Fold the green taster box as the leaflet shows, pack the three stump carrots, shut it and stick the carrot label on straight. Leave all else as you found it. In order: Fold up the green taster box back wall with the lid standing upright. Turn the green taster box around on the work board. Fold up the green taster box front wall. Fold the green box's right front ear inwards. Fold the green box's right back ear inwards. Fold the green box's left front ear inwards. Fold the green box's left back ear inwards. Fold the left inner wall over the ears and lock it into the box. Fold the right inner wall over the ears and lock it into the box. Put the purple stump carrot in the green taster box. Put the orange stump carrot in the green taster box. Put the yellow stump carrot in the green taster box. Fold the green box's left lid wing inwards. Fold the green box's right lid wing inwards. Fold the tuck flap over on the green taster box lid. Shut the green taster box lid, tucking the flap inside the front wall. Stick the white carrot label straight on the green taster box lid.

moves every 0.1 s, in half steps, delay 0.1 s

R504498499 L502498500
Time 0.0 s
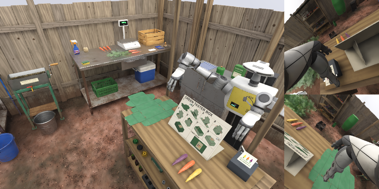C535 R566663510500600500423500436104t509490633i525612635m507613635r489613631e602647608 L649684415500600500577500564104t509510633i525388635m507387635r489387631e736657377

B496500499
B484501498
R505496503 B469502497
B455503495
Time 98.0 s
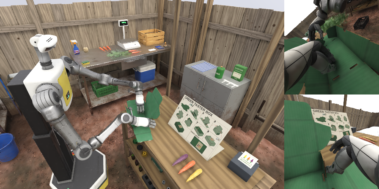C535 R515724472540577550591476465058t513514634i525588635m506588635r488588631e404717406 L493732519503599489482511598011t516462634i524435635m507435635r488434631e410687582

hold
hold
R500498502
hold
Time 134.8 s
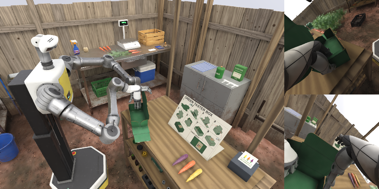C535 R496676495537593508591462517104t506462616i525642613m507638617r489639611e450681408 L486726529500600497481502598010t517460632i525434635m506433635r489432631e417648603

Rt500499499r500503498 Lt501476490i498515495m500507498
Lt501477490i498515495m500507498r500502500
Lt501477489i498516494m500508497
R497498496500500502500 Lt501476489i498517494
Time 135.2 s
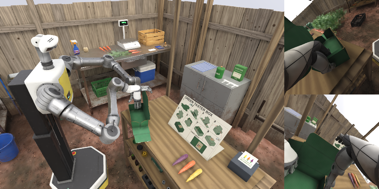C535 R496676495537593508591462517104t506461615i525643612m507642612r489643608e450681408 L486726529500600498481502598004t518456632i524436634m507435635r489434630e417648603

R502496479506498511500 Lt501474488i498518493m499508497r500502500
R508492458513498524500 Lt501473487m499509497r500503499
R510490443516498532500 Lt501471486i497519492m499510496
R509490441516498532500e489494451 Lt501470485i497520492r500503499
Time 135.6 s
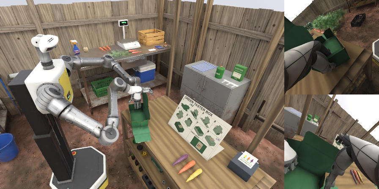C535 R497676490526596514595472516104t506461615i525643612m507642612r489643608e449681405 L486726529500600497481503598004t518456632i525437635m506436635r489435630e417648603

R510492443518498531500 Lt501469484i497521491
R510492445518498531500 Lt501468483m500511495
R510492445516498532500 Lt501467482i498522490r500503499
R510492445516498532500 Lt501466482i498523490
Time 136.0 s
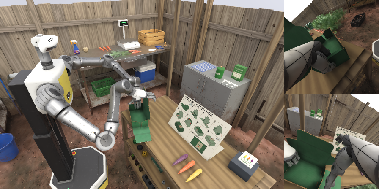C535 R499675478502596526598493516104t506461615i525643612m507642612r489643608e446680395 L486726528500600498481502598003t518456632i523437635m506436635r489435630e417648603

R510496443518498531500 Lt501466481r500503499
R510500443519498527500 Lt502465480i491518491
R508516444526498520500 Lt502464480i490517492r500505498
R506530446530500511500 Lt502464480
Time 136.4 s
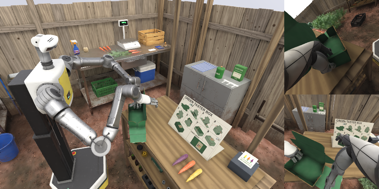C535 R501674467482590539598512519104t506461615i525643612m507642612r489643608e443680387 L486726528500600498481502598003t517457633i528439635m507436635r489434631e417648603

R505546450535502504500 Lt502465481i495521490
R504550455536504497500 Lt501466481i498523489
R502554457536504495500 Lt501466481r500502500
R502556459536504495500 Lt501466481
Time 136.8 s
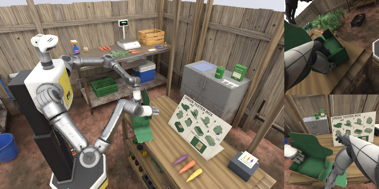C535 R502684458480577561597509520104t506461615i525643612m507642612r489643608e428691380 L486726528500600498481502598003t518456632i521437635m506437635r489437630e417648603

R503562463536504495500 Lt501466481
R501566473534504498500 Lt500466481i503524489m500509496r500502500
R496576501533504500500 Lt500466481
R491584530529504503500 Lt500466482r500502500
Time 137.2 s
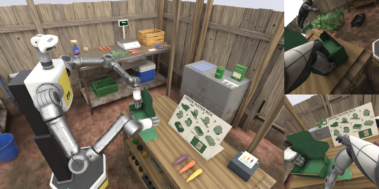C535 R503696452483559579598501520104t506461615i525643612m507642612r489643608e412703379 L486726528500600498481502598003t518456632i522437635m506438634r489439630e417648603

R487588551523504506500 Lt499466481i497523489r500503499
R485586560520502507500 Lt499466482i496521491
R485586562518502507500 Lt499466481i494520491r500506498
R484580558518502507500e475532562 Lt499465481i492518491m500509496
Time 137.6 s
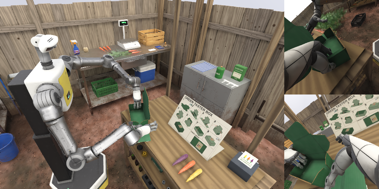C535 R501715463483543588598502518104t506461615i525643612m507642612r489643608e402713388 L486726528500600498481502598003t517457633i527439635m506437635r489437631e417648603

R489552539511502504500e484522544 Lt499465481i497521490
R495518515 Lt499466481i500523489
R498500500 Lt499466481
Lt499465481i494521490m499508496
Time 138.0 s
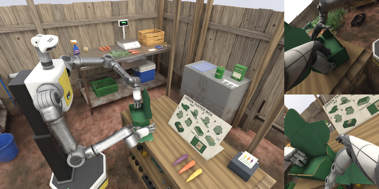C535 R499724469483537591598503518104t506461615i525643612m507642612r489643608e398717397 L486726529500600498481502598003t517457632i528438635m507438635r489438630e417648603

Lt499465481
Lt499465481
Lt499466481i492519491r500506498
R496496499 Lt499465481
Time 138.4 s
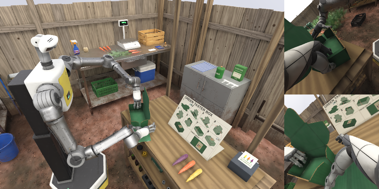C535 R499724469483537591598503517104t506461615i525643612m507642612r489643608e398717396 L486726528500600498481502598003t517457633i530439635m507438635r489437631e417648603

Lt499465481
Lt499465481i494521490
Lt499466481
Lt499465481
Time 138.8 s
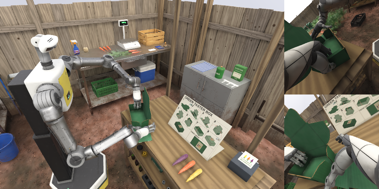C535 R499723469483537591598503517104t506461615i525643612m507642612r489643608e398717396 L486726528500600498481502598003t517457633i530439635m507438635r489438631e417648603

R496498509t500501500i500497503m500498503r500497503 Lt499465481i490519491r500507497
R490500524500502500500t499505503i500497502m500499501 Lt499464481m499507497
R487500537t500501500i500499501r500499501 Lt499465481
R486502543t500501501i500497503m500497503r500497503 Lt499466482i501523490r501504499
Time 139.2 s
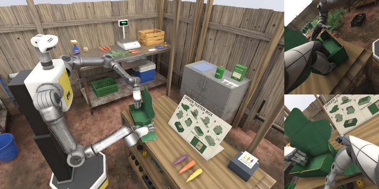C535 R498724472483537591599503517104t506463616i525640614m507641614r489641611e397718398 L486726528500600498481502598003t517457632i519437635m506438634r488441629e417648603

R486502543t500504502i500496504m500496505r500495505 Lt498466481i503524489r500501500
R483502542i500495505m500496505 Lt498465481m500507497
R485500531500502500500t500505505i500495505m500495505r500495505 Lt498465481m500507497
R492498514t500505506i500495505m500494505r500494505 Lt498465481r500502499
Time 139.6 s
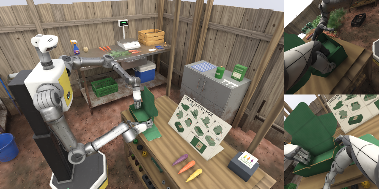C535 R495724481484537591599503516104t506468619i525637618m507637618r489636615e395720403 L486726529500600497481502598003t517457632i522436635m506439634r489442629e417648603

R498498498i500493506m500492506r500494505 Lt498480492i500514495m500504499r500501500
R500496492t500504503i500493505r500494505 Lt500498500i500501500m500501500r501500500
R500496492t500503502i500493505m500495504r500494504 Lt500501500i499499500m500499500r500499500
R501496496i500494504m500495504r500494504 Li499499500
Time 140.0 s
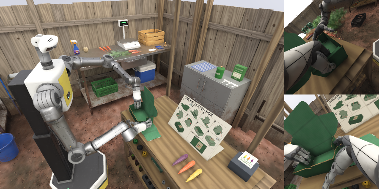C535 R495724481484537591599504516104t507472625i525630624m507629624r489629621e394720404 L486726529500600498481502598005t517459633i523436636m506439635r489442630e417648603

R502496498t501506502i500495504m500495504r499494504 Lt500500499i500499499m500499499r500498500
R502498498t501507502i500494504m500495504 Lm500499499
R499498496t499503501i500496501m500498500 Lr500499500
Rt499515505i500487505m500492502r500499501 Lm500499500
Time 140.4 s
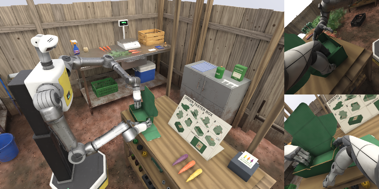C535 R496724480484537591599504516104t508479628i525624628m507624629r488623626e395720404 L486726529500600498481502598009t517460633i522434635m506437634r489440629e417648603

Rt499530507i499480506m500488503 Lt499502501i502499500m500498501r500496502
R498498500t500540506i499476507m500486504 Lt500495499i502504499m500500501r500499502
Rt499490496i501508498m500504500 Lt502481493i500511496m500504498
Ri501519494 Lt504467484i498519492m500509496r500501500
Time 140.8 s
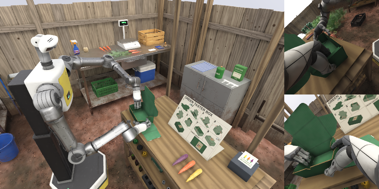C535 R496724480484537591599504516081t512510635i524602635m507611632r488622626e395720403 L486726528500600498481502598009t517460633i524435635m506436635r489438631e417648603

Ri502524492 Lt504465481i497521491m500510495
Ri500508497 Lt504467482i498522490r500501500
Ri500501500 Lt503468482
Ri500497501 Lt503468482i499523490m499510496
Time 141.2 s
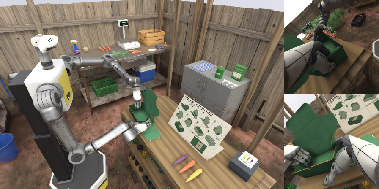C535 R496724480484537591599504516104t508481628i525626628m507621630r488622626e395720404 L486726528500600498481502598003t518456632i524435634m507438633r489439631e417648603

Ri500497501 Lt503468482
Ri500497501 Lt503467482
Lt504466481i492520491
Lt504465481
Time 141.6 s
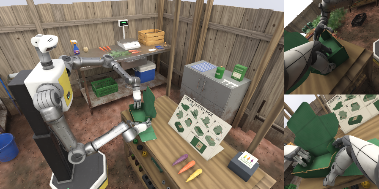C535 R496724480484537591599503516104t508481628i525620630m507621630r488622626e395720403 L486726529500600498480502598003t517458632i531438634m506439634r489439632e417648603

Lt504465481i491520491r500507497
Lt504466482
Lt504466482
Lt504466481r500504498
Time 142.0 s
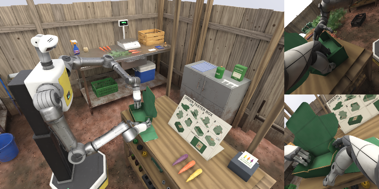C535 R496724480484537591599504516104t508481628i525621630m507621630r488622626e395720404 L486726528500600498481502598003t517457632i525436634m506439634r489441631e417648603

Lt504466482
Lt504466482i497522490
R498498498 Lt504466482
R502492477 Lt504466482
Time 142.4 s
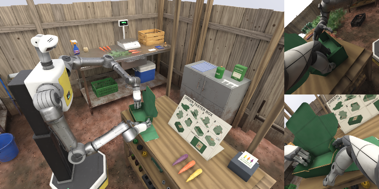C535 R496724480484537591599504516104t508481628i525621630m507621630r488622626e395720404 L486726529500600498481502598003t517457632i528436635m506439634r489441631e417648603

R506484454t500502501i500499501m500499501r500499501 Lt504466481i493522489
R504476444493498495500t500505501m500499500 Lt504465481
R501474449484494489500t500510503i500495502m500497501r500497502 Lt505465481
R497474464475492484500t500519504i500490503m500494501 Lt505464481
